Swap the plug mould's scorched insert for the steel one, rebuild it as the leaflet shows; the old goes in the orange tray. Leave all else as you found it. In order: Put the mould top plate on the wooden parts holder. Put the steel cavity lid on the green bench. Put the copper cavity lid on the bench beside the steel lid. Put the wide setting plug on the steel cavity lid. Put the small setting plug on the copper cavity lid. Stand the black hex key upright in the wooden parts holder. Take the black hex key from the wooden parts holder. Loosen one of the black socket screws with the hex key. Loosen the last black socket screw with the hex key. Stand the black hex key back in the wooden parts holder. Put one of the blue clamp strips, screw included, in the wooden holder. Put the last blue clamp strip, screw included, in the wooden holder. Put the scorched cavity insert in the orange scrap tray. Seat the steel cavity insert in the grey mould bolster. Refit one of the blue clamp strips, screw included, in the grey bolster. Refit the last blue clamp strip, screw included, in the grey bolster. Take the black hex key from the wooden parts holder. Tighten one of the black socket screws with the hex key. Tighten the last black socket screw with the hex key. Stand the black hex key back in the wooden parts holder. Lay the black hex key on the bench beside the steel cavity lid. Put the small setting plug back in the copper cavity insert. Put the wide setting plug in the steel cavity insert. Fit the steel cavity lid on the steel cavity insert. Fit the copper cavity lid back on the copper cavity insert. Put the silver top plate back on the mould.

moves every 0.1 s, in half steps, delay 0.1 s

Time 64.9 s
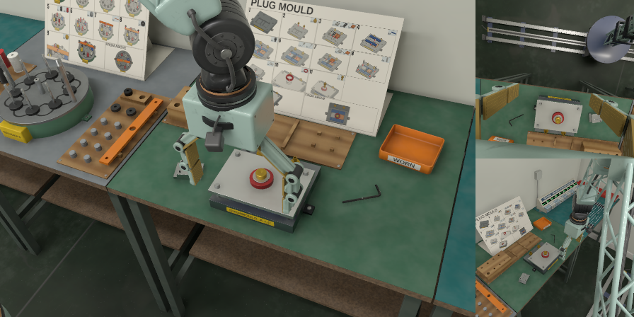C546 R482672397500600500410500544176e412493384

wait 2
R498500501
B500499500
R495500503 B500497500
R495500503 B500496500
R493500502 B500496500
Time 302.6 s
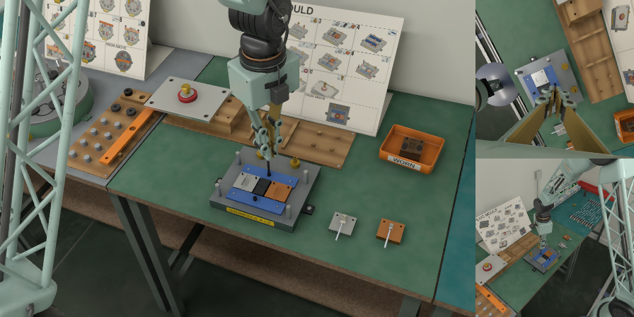C546 R497692446500600500584500554004e453514390

R500498500500484500500
R499494498500464500500
R497488497500444500500
R497488495500434500500
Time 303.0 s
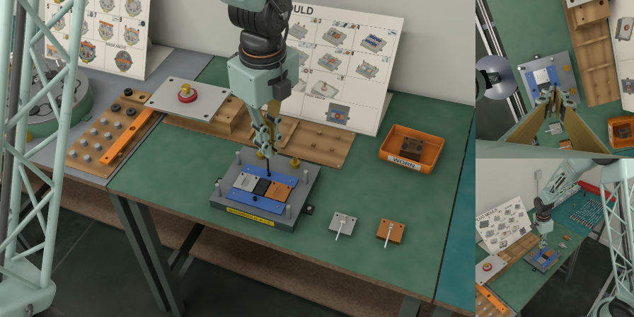C546 R497691446500600500574500568004e452513388

R496488493500426500500
R496488491500426500500
R494488490500426500500
R494488490499426502500
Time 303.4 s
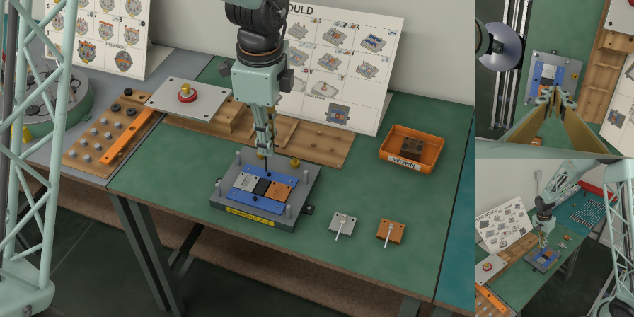C546 R496688444500600500530500595004e451512386

R492492490499424502500
R492494490499424502500
R493492488500426500500
R493492488500424500500
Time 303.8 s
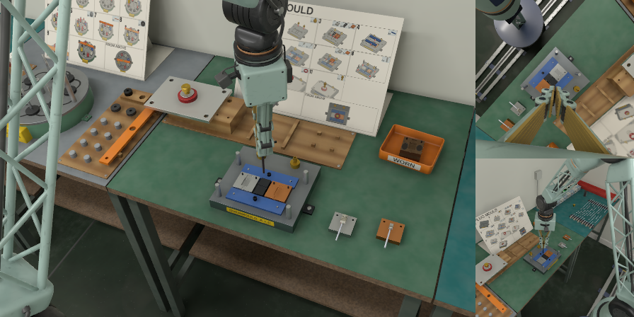C546 R495686442499600500476500597004e449510384

R493492488500424500500
R493492488500424500500
R493492488498426499500
R493494488500426500500
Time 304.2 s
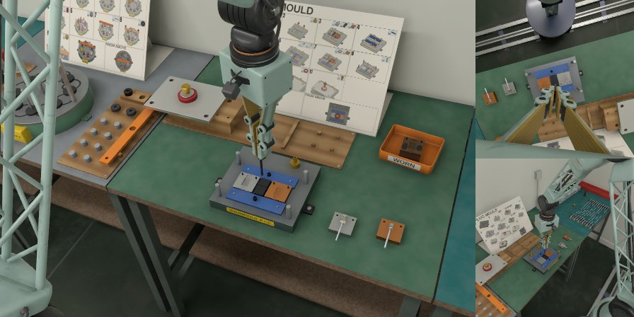C546 R493685439500600500429500571004e447509381

R493496488499424502500
R493494488499424502500
R493494488500426500500
R491492487500424500500
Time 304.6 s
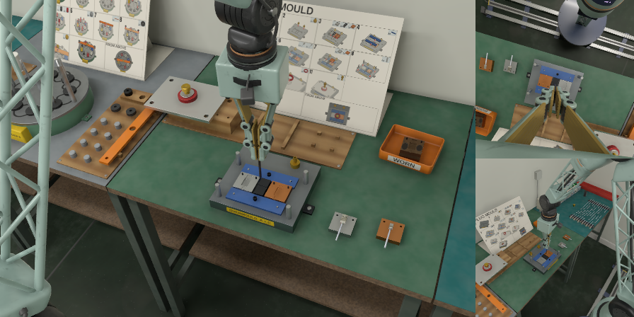C546 R492684437499600500403499524004e446508379

R491492487500424500500
R493494488500426500500
R493496488500426500500
R493494488500424500500
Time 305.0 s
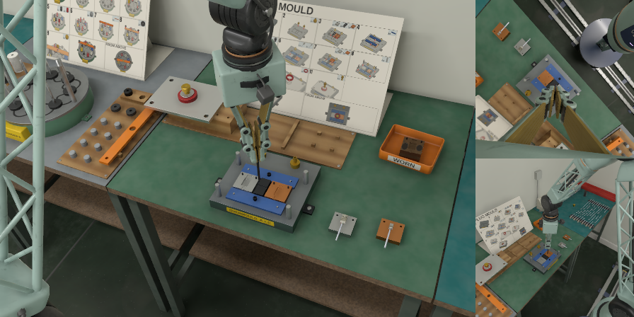C546 R490682434500600500404500471004e444506376

R493494488500424500500
R493494488498424499500
R493496488498426501500
R491496487499426502500
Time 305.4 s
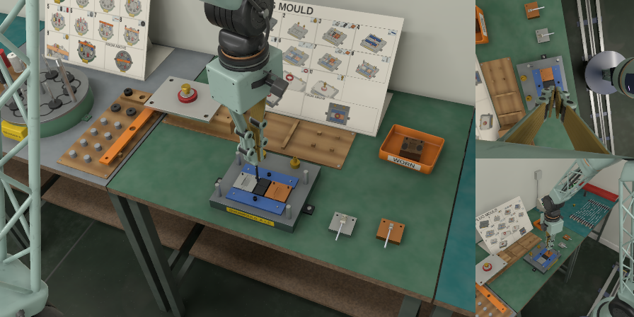C546 R489681432500600500434500425004e442505374

R491498487499424502500
R491500487500424500500
R492506490500426500500
R494508490500430500500
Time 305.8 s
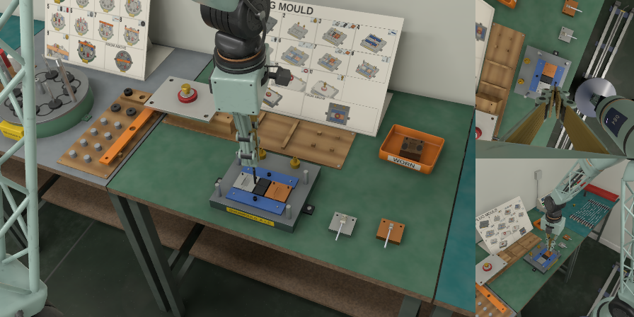C546 R487681429500600499482499402004e441504372

R497512495500444500500
R499512498500462500500
R500510500500482500500
hold
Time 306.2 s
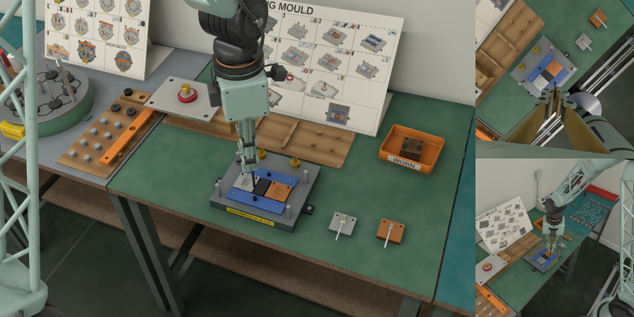C546 R486683428500600500517500402004e441504373

hold
R500500500500500500500
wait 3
R499514498500470500500
R499528496502440501500
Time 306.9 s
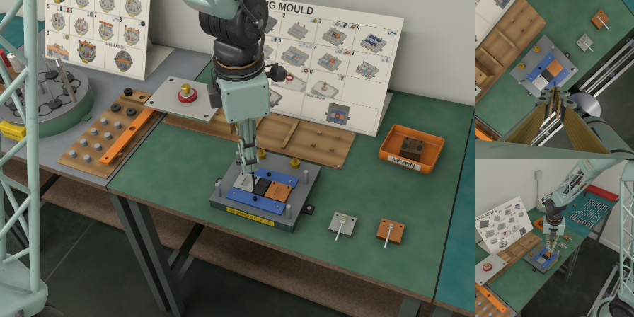C546 R486684428500600500518500402004e442504373

R501538496502428501500
R501534496500434500500
R502524499500456500500
R500516500
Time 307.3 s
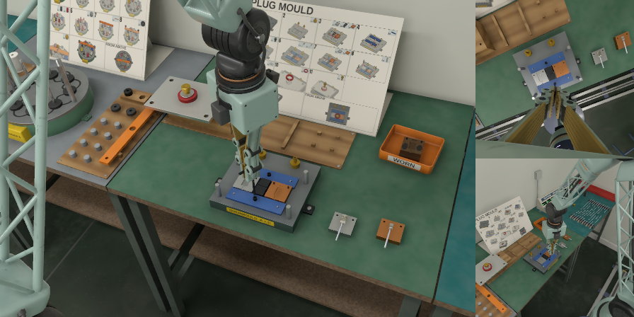C546 R486690427500600500559500419004e446507377

R500508500501504498500
R499508502501514498500
R500506500500516500500
R500504500500514500500
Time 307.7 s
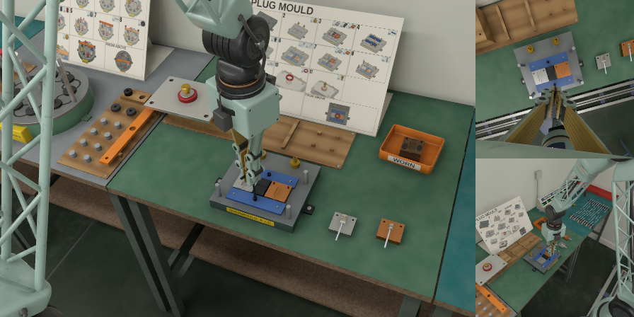C546 R486693428500600500562500422004e447508379

R500502500500510500500
hold
hold
R499502502500534500500
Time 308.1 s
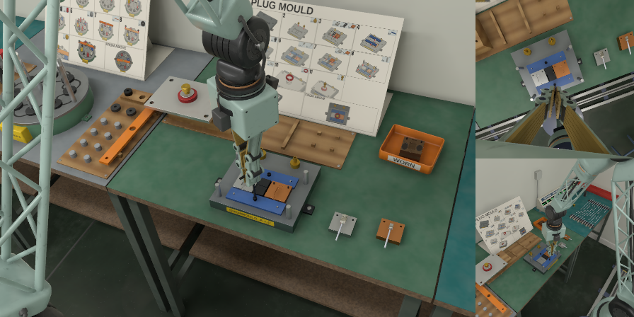C546 R486693428500600500556500417004e447508379

R499502502500568500500
R499502504500584500500
R499502504500586500500
R499502504500586500500
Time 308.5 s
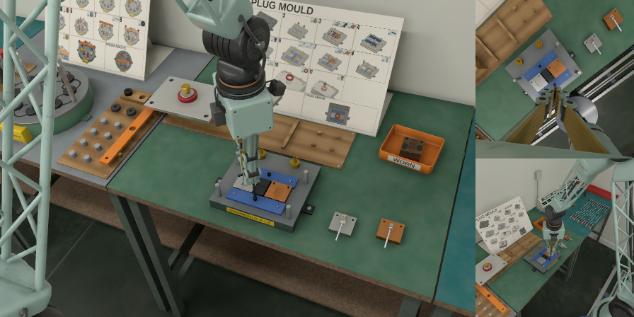C546 R486693428500600500522500402004e447508380

R499502502500586500500
R501502502500586500500
R501502502500586500500
R503502503500586500500
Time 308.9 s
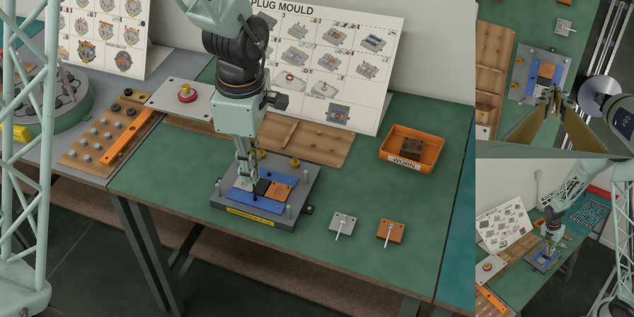C546 R486693429500600500461500408004e447508380

R504502501500586500500
R504502501500586500500
R504502501500586500500
R502502501498586499500
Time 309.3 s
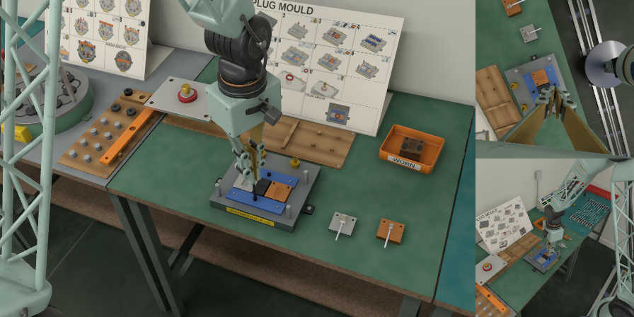C546 R487693429499600501415500447004e448508380

R504502501498586499500
R504502499498586499500
R504502499500586500500
R502502499500586500500
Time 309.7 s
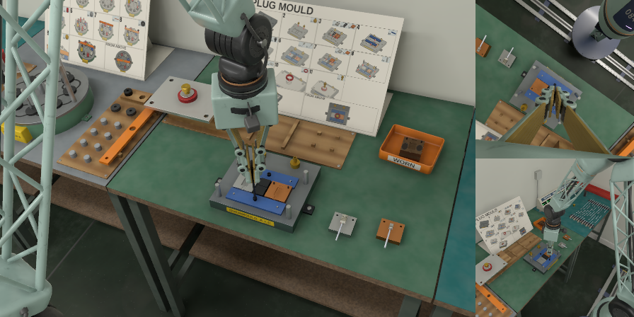C546 R487693430500600500400500506004e448509380

R502502499498584499500
R503502497498584499500
R503502497500586500500
R501502496500586500500
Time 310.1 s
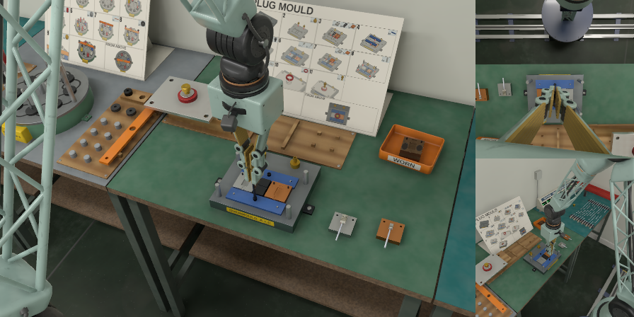C546 R488693429500600500422500563004e448509380

R501502496498586499500
R501502496498584501500
R501502496500586500500
R501502496499586502500
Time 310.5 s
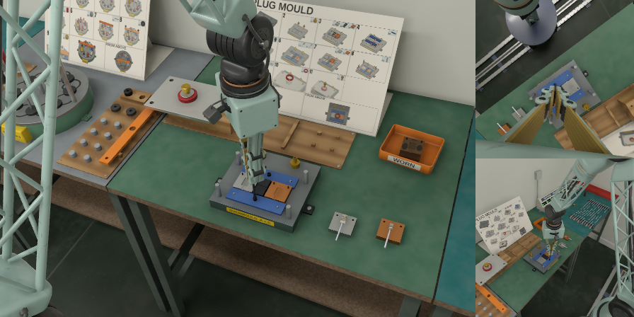C546 R488693429500600500473500596004e448509380

R499502496500586500500
R499502496500584500500
R497502495500586500500
R499502498498586501500
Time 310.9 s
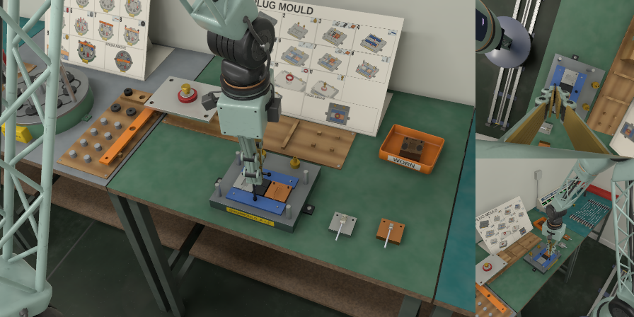C546 R488693428500600501533499594004e448508379

R499502498499586502500
R497502497499584502500
R497502497500584500500
R496502499498586499500
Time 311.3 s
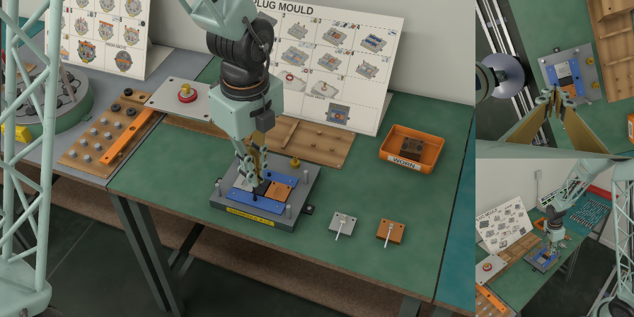C546 R488693427500600501582500558004e448508379

R496502499498586501500
R496502499499584502500
R496502499502584501500
R496502501500586500500
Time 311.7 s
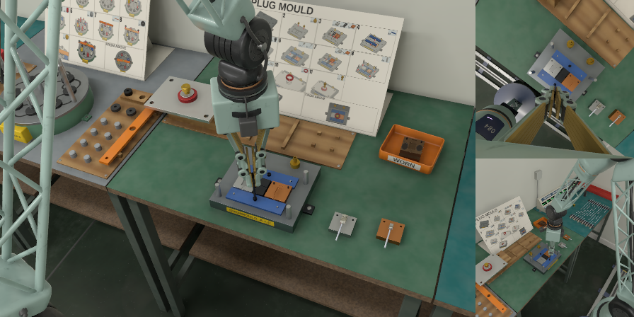C546 R487693427500600500600500500004e448508379

R498502501500576500500
R499502502499544502500
R500502500500516500500
hold
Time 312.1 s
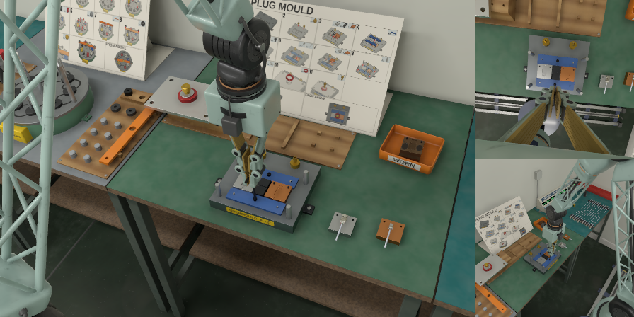C546 R487693427500600500588500452004e447508379

hold
hold
R500494500499492502500
R500488500500482500500
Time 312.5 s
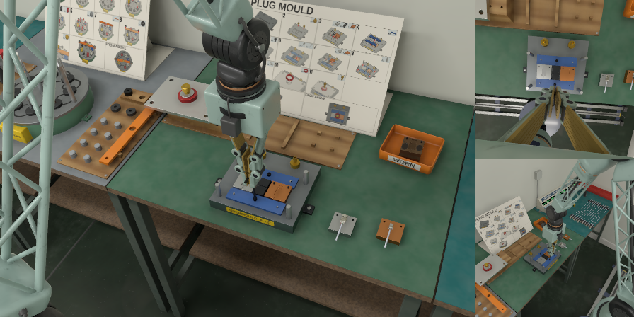C546 R487693427500600500587500451004e447508379

R502488501500456500500
R502494499501432498500
R504500499500418500500
R502500499500416500500
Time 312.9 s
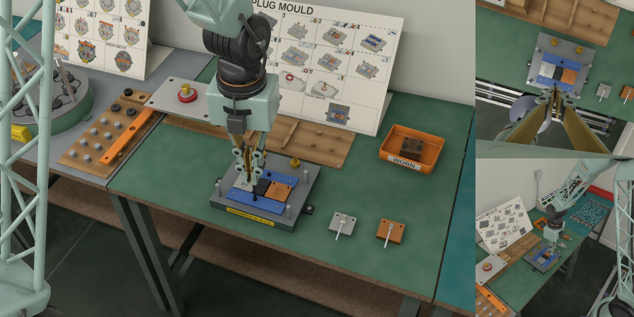C546 R487691427500600500598500478004e446507378

R504500501500418500500
R504498501500418500500
R504500501500416500500
R504500501500414500500
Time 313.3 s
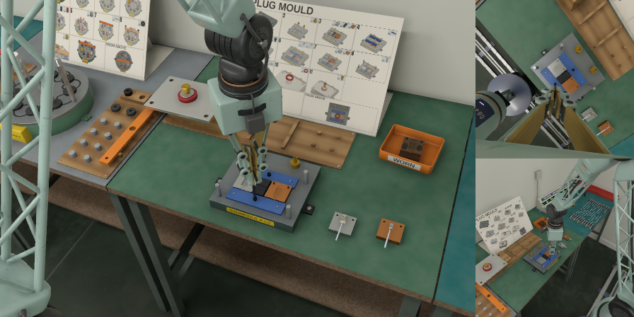C546 R488691427500600500593500537004e447507378

R503500503500414500500
R503500503500414500500
R503500505500414500500
R501500504500414500500
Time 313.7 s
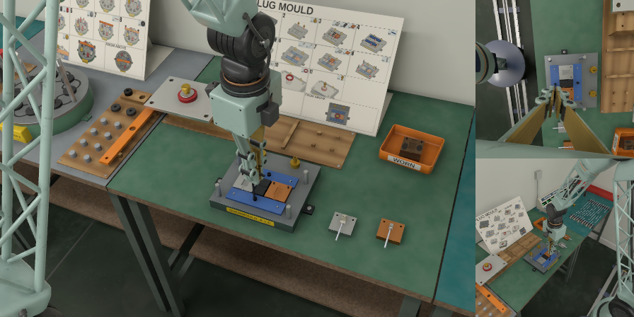C546 R488691427499600500554500584004e447508378

R501500504501412498500
R501500504501414498500
R499500504500414500500
R499500504500414500500
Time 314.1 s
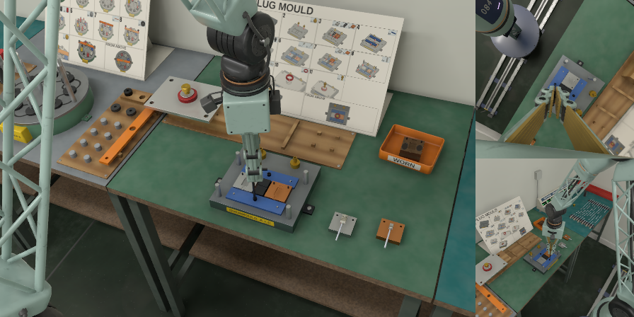C546 R488691428500600500495500600004e447508379

R499500504500414500500
R497498503500414500500
R497500503500412500500
R498500501500412500500
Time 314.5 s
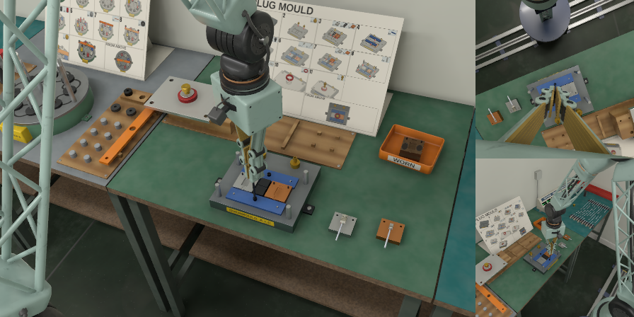C546 R488691429500600500438500578004e447508379

R498500501500414500500
R498500501500414500500
R496500501500414500500
R496500499500414500500
